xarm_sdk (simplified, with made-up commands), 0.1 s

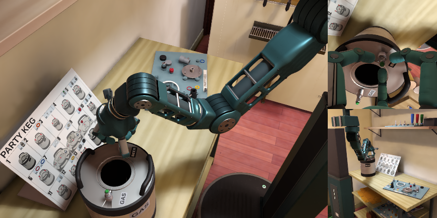R 532 230 1053, 2 -5 -100, -100 -4 -2, 31, tips 0 -24 136, 20 12 136, -21 12 137. Base. Camera 321 665 1705, 14 -67 -73, -98 -20 0
arm.set_servo_cartesian([531.7, 230.3, 1052.6, -178.9, -2.7, -87.8])
arm.set_gripper_position(176)
arm.move_thumb(0.0, -23.8, 136.5)
arm.move_index(20.0, 11.6, 136.5)
arm.move_middle(-20.7, 12.0, 136.7)
base.move(0.0, 0.0, 0.0)

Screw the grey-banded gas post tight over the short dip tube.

arm.set_servo_cartesian([537.1, 214.1, 1074.5, -178.9, -2.7, -90.3])
arm.set_gripper_position(174)
arm.move_thumb(0.0, -23.7, 136.5)
arm.move_index(19.4, 11.1, 135.7)
arm.move_middle(-20.2, 11.6, 136.8)
